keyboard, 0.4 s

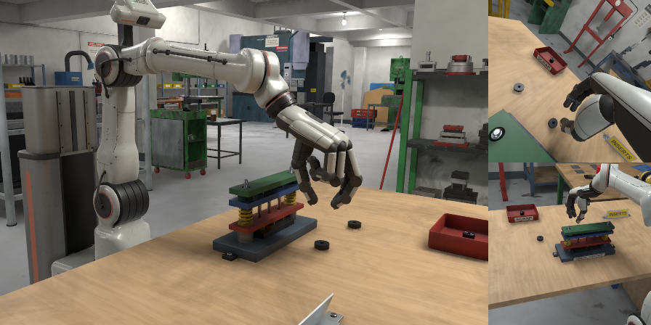R 165 230 845, 4 100 -1, 93 -4 -37, 28, tips 22 44 174, 33 93 177, 9 94 176, -14 57 92, -30 56 83. Base. Camera 1202, 0 19 98, 100 -1 0

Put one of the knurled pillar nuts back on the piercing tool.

> d1 f38 z14 little 0 1 -1
